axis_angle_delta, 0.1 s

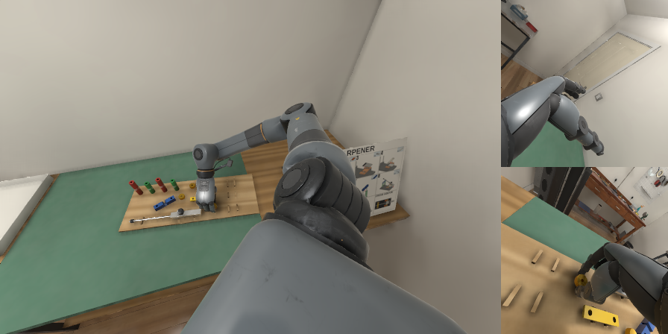R 409 -266 866, 0 0 -100, -50 86 0, 10, tips 15 26 123, 25 61 125, 6 44 68, -13 41 60. L 486 277 1347, 74 -67 -2, -66 -74 11, 96, tips 17 13 122, 29 -106 123, 6 -107 125, -18 -107 121. Base. Head -57 48. Camera 94 -66 1476, 37 -56 -74, -83 -55 0

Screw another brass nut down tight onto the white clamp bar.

right position: 0.0 0.0 0.4; gripper: 0.0; thumb: 0.4 1.3 -0.3; index: -0.1 -1.3 -0.4; middle: 0.0 0.0 -0.2; ring: 0.0 0.1 -0.2
left position: 0.0 0.0 0.0
base: 0.0 0.0 0.0
head: 0.1 0.0
